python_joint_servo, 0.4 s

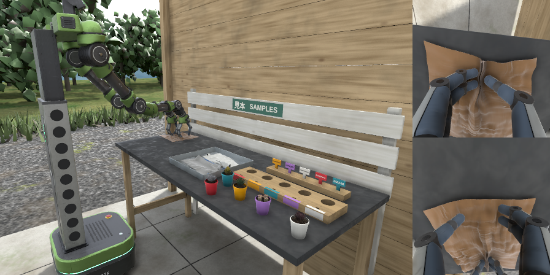R joints -16 34 56 -13 -52 -160, 714 -65 843, 0 0 -100, -100 -1 0, 59, tips 0 -38 145, 12 38 147, -12 38 147. L joints -11 33 53 -10 -48 -164, 713 115 815, -2 0 -100, 100 1 -2, 10, tips 0 14 143, 12 -14 145, -12 -13 145. Torso joints 654. Base. Camera -306 -1740 1320, 57 78 -25, 81 -59 -1
right.servo_j([-0.272, 0.587, 0.985, -0.221, -0.900, -2.798])
right.gripper.move(0.059)
right.move_thumb(0.000, -0.038, 0.145)
right.move_index(0.012, 0.038, 0.147)
right.move_middle(-0.012, 0.038, 0.147)
left.servo_j([-0.189, 0.577, 0.925, -0.173, -0.843, -2.868])
left.gripper.move(0.010)
left.move_thumb(0.000, 0.014, 0.143)
left.move_index(0.012, -0.014, 0.145)
left.move_middle(-0.012, -0.013, 0.145)
torso.move(0.654)
base.move(0.000, 0.000, 0.000)

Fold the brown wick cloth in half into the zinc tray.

right.servo_j([-0.272, 0.588, 0.983, -0.221, -0.899, -2.798])
right.gripper.move(0.060)
right.move_thumb(0.000, -0.039, 0.145)
right.move_index(0.012, 0.037, 0.147)
left.servo_j([-0.189, 0.575, 0.920, -0.173, -0.841, -2.867])
left.gripper.move(0.000)
left.move_thumb(0.000, 0.004, 0.140)
left.move_index(0.012, -0.006, 0.143)
left.move_middle(-0.012, -0.005, 0.143)
